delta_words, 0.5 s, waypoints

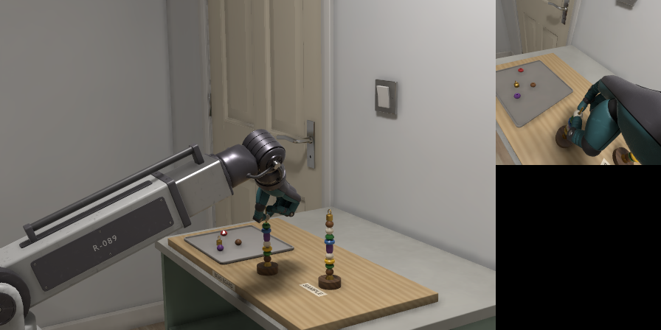R 28 475 1569, -27 94 21, 63 0 78, 0, tips 17 34 105, 19 59 104, 7 33 77, -8 29 70, -17 31 62. Base. Camera 615, -1 22 98, 100 3 0

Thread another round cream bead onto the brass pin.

R down 4 away 1 tipaway 0 open 1t500500499i500498499m500500500r500500500l501500500 B500500500
